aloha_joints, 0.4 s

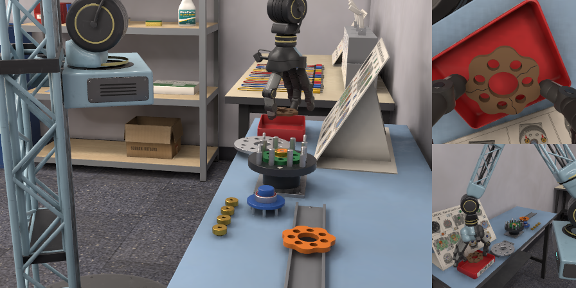R joints 10 29 19 127 -21 27 -10, 564 59 73, 1 0 -100, 81 58 0, 81, tips 0 -54 176, 30 100 175, 0 50 178, -30 95 177. Torso joints 484. Camera 20 -1410 426, 22 93 -28, 97 -23 0
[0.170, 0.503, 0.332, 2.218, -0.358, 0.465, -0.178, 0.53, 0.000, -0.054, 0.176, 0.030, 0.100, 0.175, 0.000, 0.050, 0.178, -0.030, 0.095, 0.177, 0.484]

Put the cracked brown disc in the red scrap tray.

[0.133, 0.571, 0.281, 2.216, -0.398, 0.396, -0.150, 0.44, 0.000, -0.045, 0.175, 0.030, 0.099, 0.175, 0.000, 0.033, 0.176, -0.030, 0.095, 0.177, 0.484]
